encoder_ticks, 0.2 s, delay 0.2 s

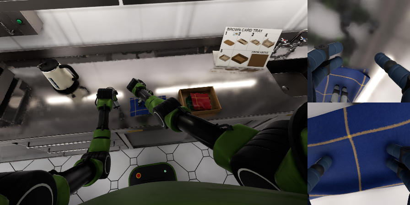R joints -26 39 29 -31 -93 -49, 581 -35 17, 0 1 -100, 17 99 1, 80, tips 0 -49 146, 12 48 147, -12 48 147. L joints -5 9 84 -7 -53 -160, 597 176 66, 2 -10 -99, 98 19 0, 46, tips 0 32 145, 12 -31 147, -12 -31 147. Torso joints 829. Base. Camera 99 -8 917, 48 -7 -88, -15 -99 0
1749,2494,2377,1697,985,1492,80,0,-49,146,12,48,147,-12,48,147,1994,2154,3002,1967,1444,229,46,0,32,145,12,-31,147,-12,-31,147,829,0,0,2048

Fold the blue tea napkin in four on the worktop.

1746,2479,2401,1678,1000,1449,80,0,-49,146,12,47,147,-12,47,147,1994,2155,3002,1968,1443,229,46,0,32,145,12,-30,146,-12,-30,146,829,0,0,2048
